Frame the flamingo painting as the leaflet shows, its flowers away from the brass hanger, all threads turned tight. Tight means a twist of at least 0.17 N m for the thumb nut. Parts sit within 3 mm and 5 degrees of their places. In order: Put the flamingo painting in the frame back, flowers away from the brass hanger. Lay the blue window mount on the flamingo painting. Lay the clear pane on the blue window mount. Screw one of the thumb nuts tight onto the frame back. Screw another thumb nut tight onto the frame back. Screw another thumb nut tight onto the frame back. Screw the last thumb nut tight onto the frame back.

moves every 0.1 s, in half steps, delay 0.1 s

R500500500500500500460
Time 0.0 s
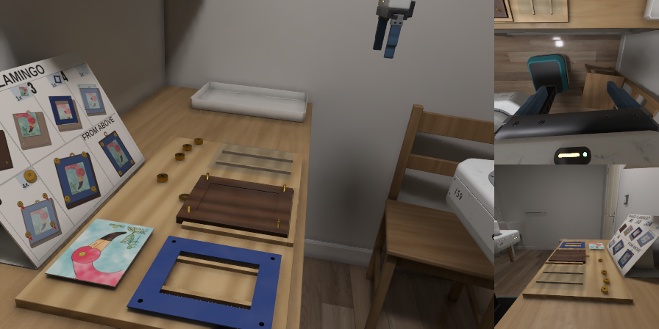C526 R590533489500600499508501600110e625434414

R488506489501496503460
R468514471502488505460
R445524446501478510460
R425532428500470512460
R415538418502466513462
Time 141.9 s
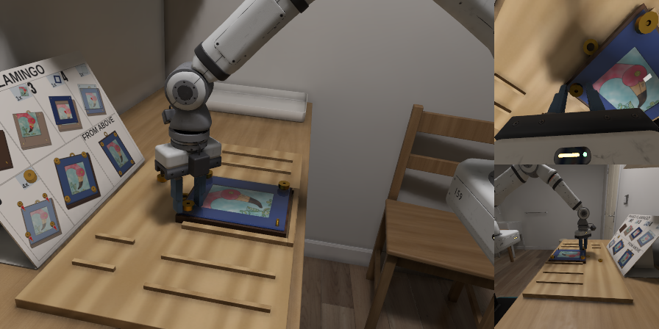C526 R482598402500600500571500570034e551478397

R500498500503374499500
R500498500503374499500
R501500498501372498500
R500500500500372500500
R500500500500374500500
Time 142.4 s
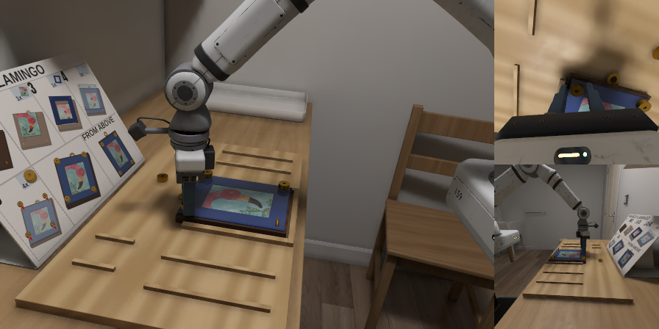C526 R482598402500600500469500595034e551478396

R500498500500374500500
R500500500501372498500
R500500500501372498500
R500500500500372500500
R502498501500382500500
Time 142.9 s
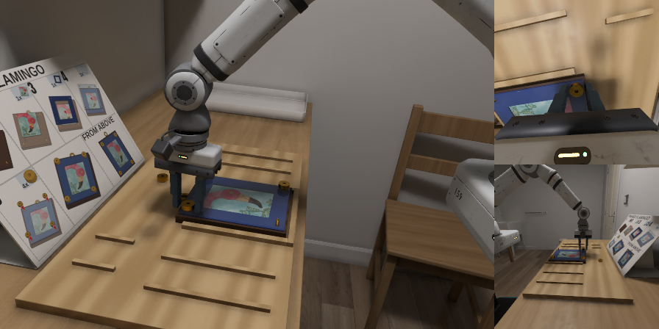C526 R482598402500600500401500515034e551478397

R502498501500422500500
hold
R500500500500494500500
hold
hold
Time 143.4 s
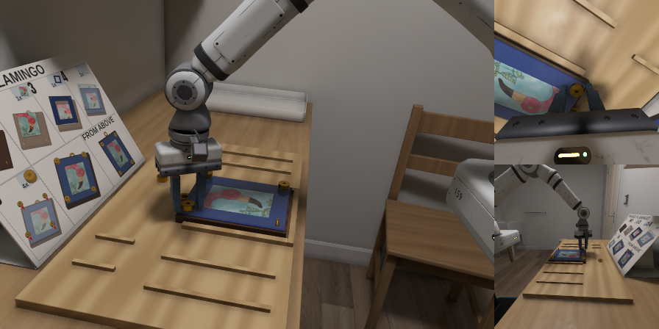C526 R482598402500600500409500459034e551478397

R500500500500516500481
R500500500500538500500
R500500500500574500500
R500500500500604500500
R500500500499622502500
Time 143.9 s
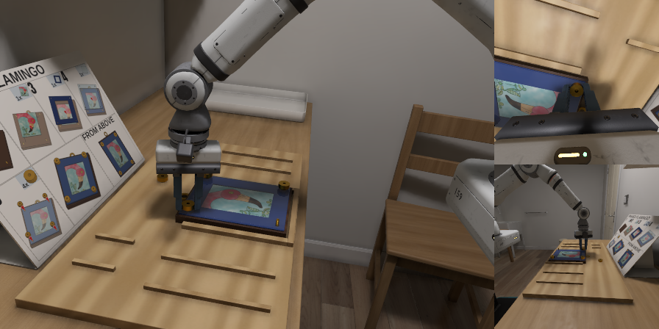C526 R482598402500600500400500494023e551478397

R500500500499628502500
R500500500500628500500
R500500500500628500500
R500500500500626500500
R500500500500626500500
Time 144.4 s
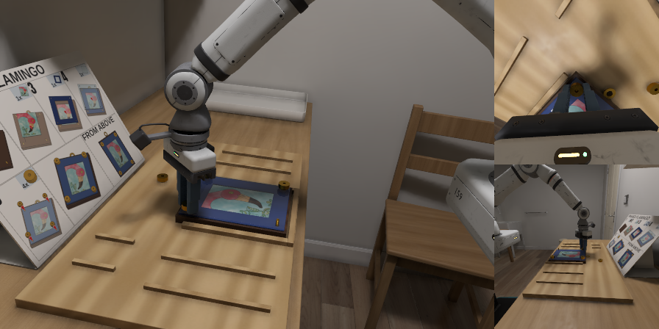C526 R482598402500600500449500586023e551478397

R500500500499628502500
R500500500499628502500
R500500500499628502500
R500500500500628500500
R500500500500628500500
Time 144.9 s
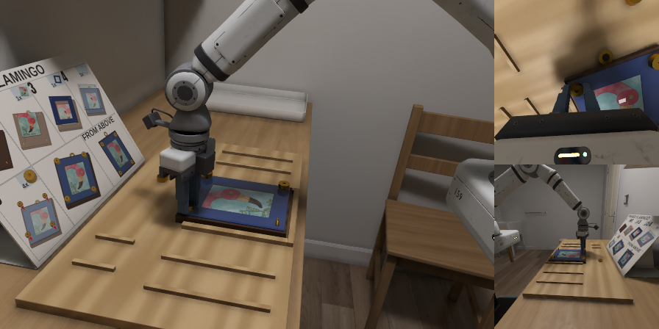C526 R482598402500600500554500584023e551478397

R500500500499626502500
R500500500499626502500
R500500500499628502500
R500500500499628502500
R500500500499628502500
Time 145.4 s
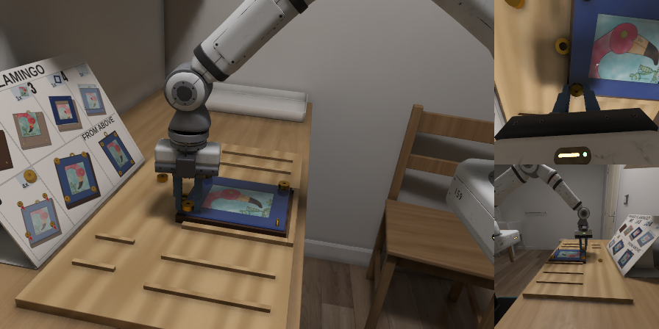C526 R482598402500600500599500490023e551478397

R500500500499626502500
R500500500499626502500
R500500500499628502500
R500500500500620500500
R500500500500578500500
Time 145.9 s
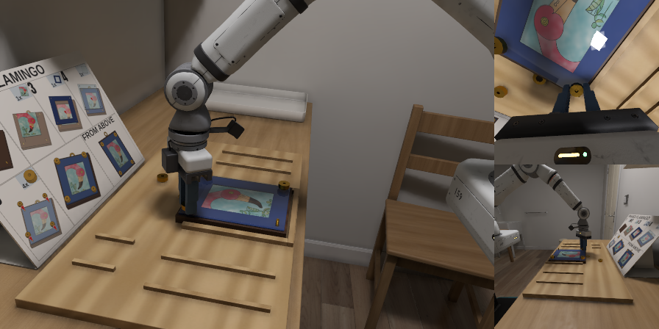C526 R482598402500600500546500411023e551478397

R500500500500532500500
hold
hold
R500500500500486500511
R500500500500464500500
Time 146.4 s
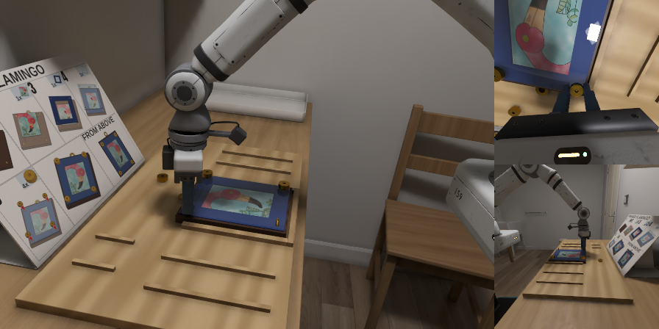C526 R482598402500600500514500401023e551478397

R500500500502426501500
R500500500502394501500
R503498499500378500500
R502498501501374498500
R500498500501372498500
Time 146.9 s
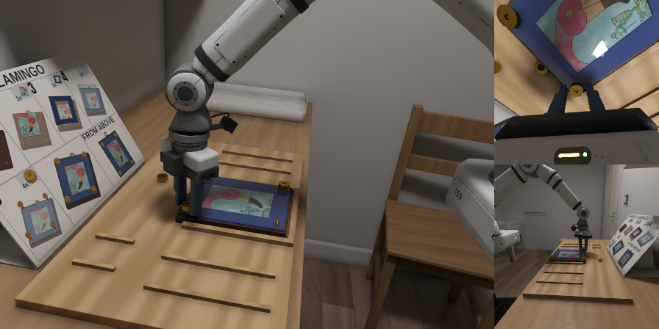C526 R483598402500600500579500439034e551478397

R498500499501372498500
R500500500500372500500
R502500501500372500500
R502498501500372500500
R500500500501372498500
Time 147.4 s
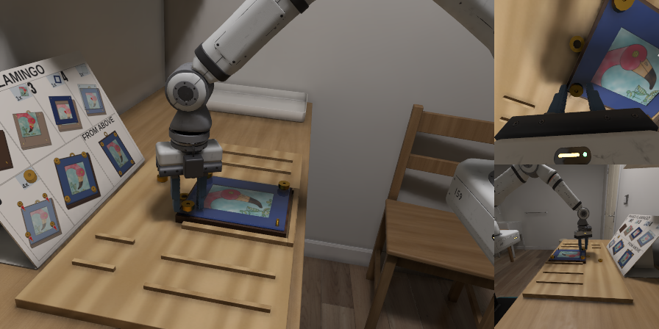C526 R482598402500600500590500544034e551478397

R500500500501372498500
R500500500501380498500
R500498500500422500500
R500500500500468500500
hold
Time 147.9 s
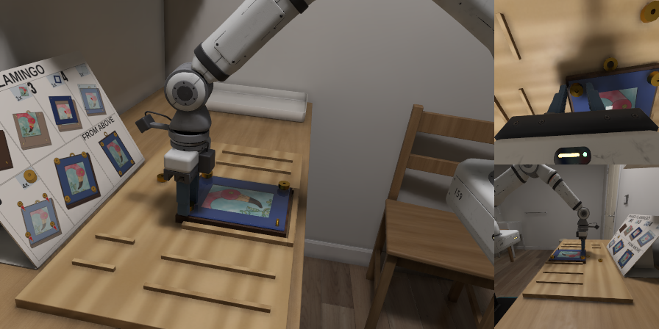C526 R482598402500600500522500598034e551478397

R500500500500500500500
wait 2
R500500500500516500481
R501500498500536500500
R503500499500574500500
R503498499500606500500
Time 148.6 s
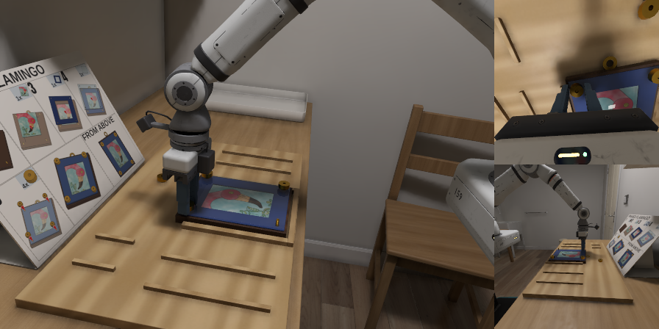C526 R482598402500600500532500595024e551478397

R503498499499624502500
R500498500499622502500
R500498500500456500500
hold
hold
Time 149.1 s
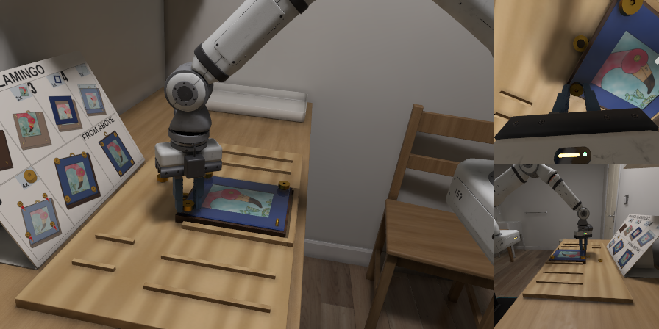C526 R482598402500600500587500550025e551478397

hold
hold
R500500500500526500500
R500500500500554500500
R500500500500572500500
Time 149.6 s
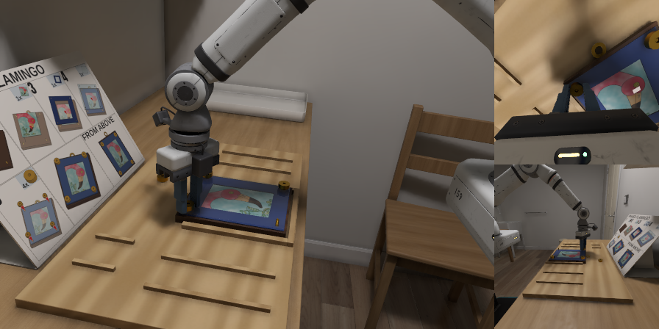C526 R482598402500600500565500576023e551478397

R500500500500574500500
R500500500500568500500
R500500500500558500500
R500500500500536500500
R500500500500516500500
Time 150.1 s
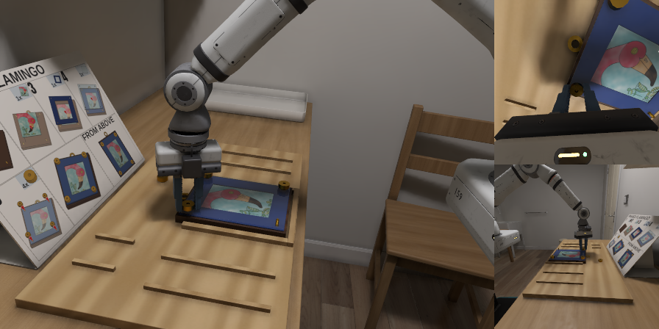C526 R482598402500600500597499525024e551478396

hold
hold
R500500500500502500517
hold
hold
hold
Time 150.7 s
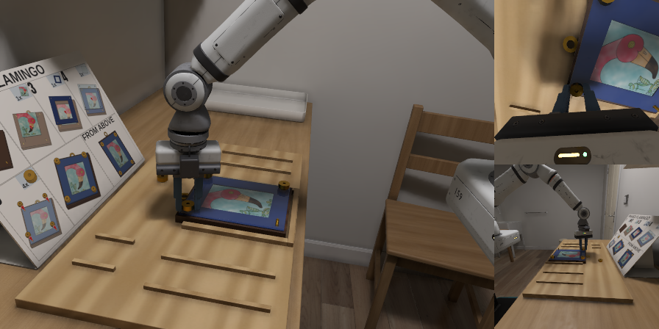C526 R482598402501600500598499519023e551478396

hold
hold
R501496503500498500500
R497476510500488500500
R489458524500470500500
R472454551500440500500
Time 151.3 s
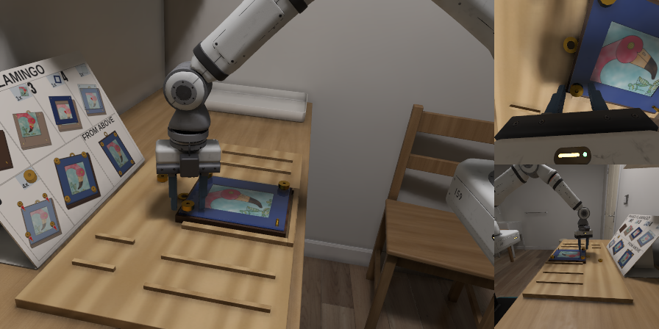C526 R482597403501600500598499521040e551477397

R459464578498412499500
R449482595498396499500
R448494601498392499500
R449510600500392500500
R451520592500396500500
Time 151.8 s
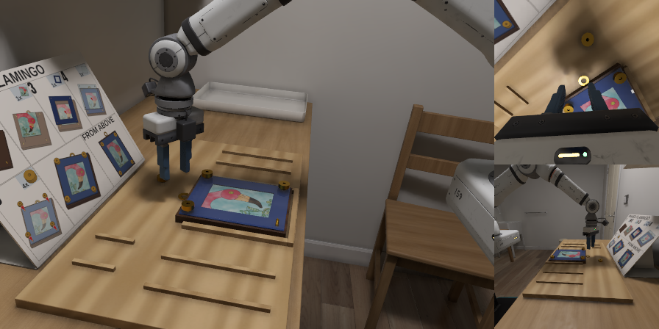C526 R472589422501600499559500581040e549483407

R462528573500414500500
R474530550500438500500
R488520525500466500500
hold
R500500500
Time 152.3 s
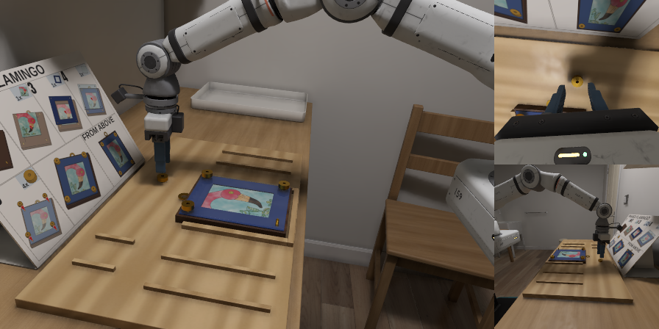C526 R464595438501600499498501600040e544499415

hold
hold
R500516500
R498532499
R498542499
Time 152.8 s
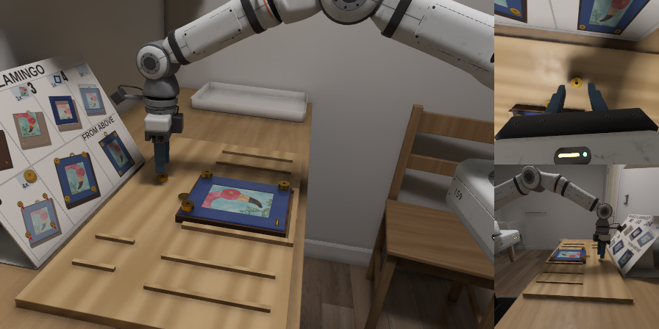C526 R463596438501600499497501600040e544500415

R498534499
R500520500
hold
hold
R502500501
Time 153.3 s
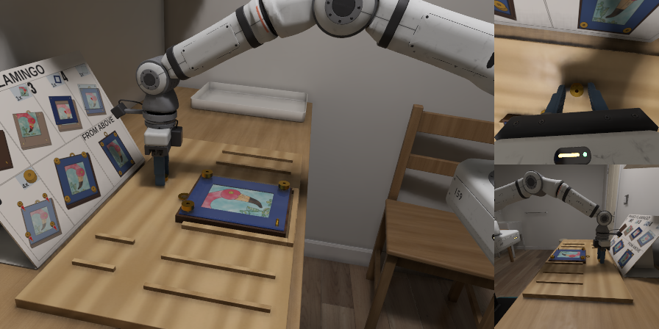C526 R463603438501600499497501600040e543504416

hold
hold
R501500498499500502460
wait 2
R499498502
hold
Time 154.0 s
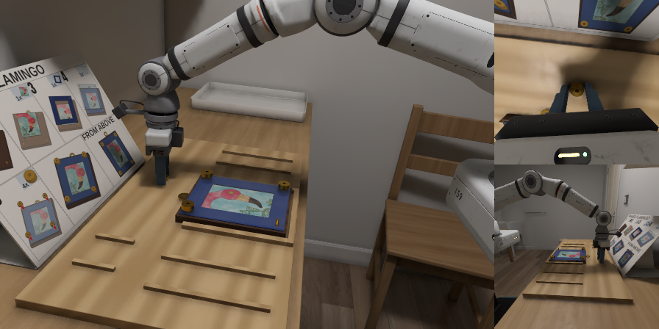C526 R463603438501600498497502600026e543504416

hold
hold
hold
R500472500502488501500
R504444497502472501500
R518428489500440500500
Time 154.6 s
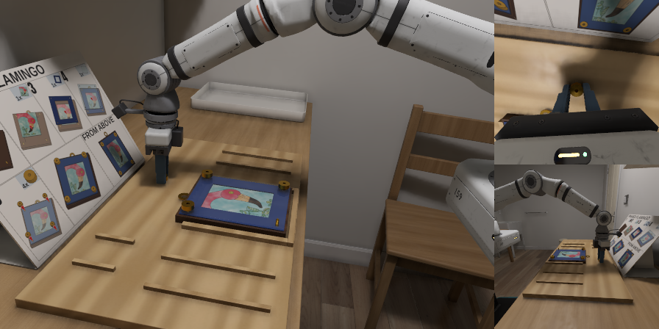C526 R463602438501600499495501600023e543503416

R536438477501414498500
R559462460500398500500
R580482444500394500500
R591496436500392500500
R591498436501392498500
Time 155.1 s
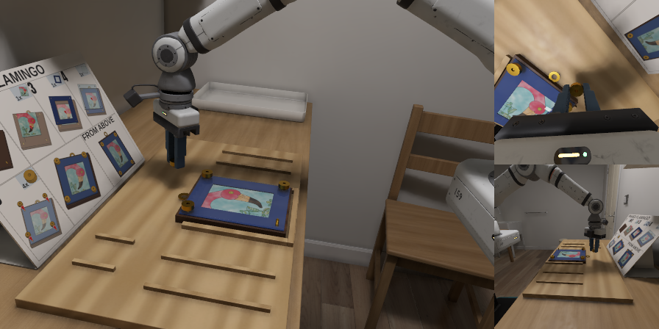C526 R474590431500600499431500572023e550483411

R593500437501394498500
R593500435501394498500
R593500435500394500500
R591500436498394499500
R591500436499394497500
